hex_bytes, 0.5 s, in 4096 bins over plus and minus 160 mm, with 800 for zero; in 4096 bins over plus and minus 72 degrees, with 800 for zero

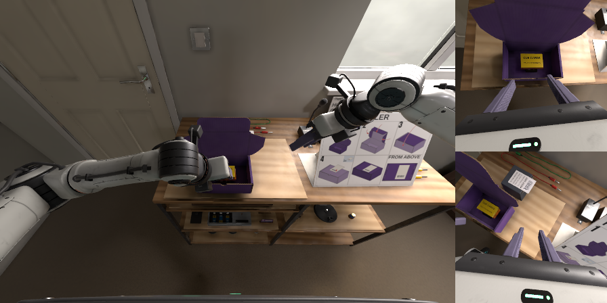R 239 353 359, -21 90 37, 92 5 39, 40. L -39 425 275, 16 88 44, 97 -22 8, 87. Base. Head 0 47. Camera 571, 0 73 68, 100 0 0

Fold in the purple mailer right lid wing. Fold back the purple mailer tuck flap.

B1F6C993797075A4C7C3BB754F766163B6894B8C397FC800800800800
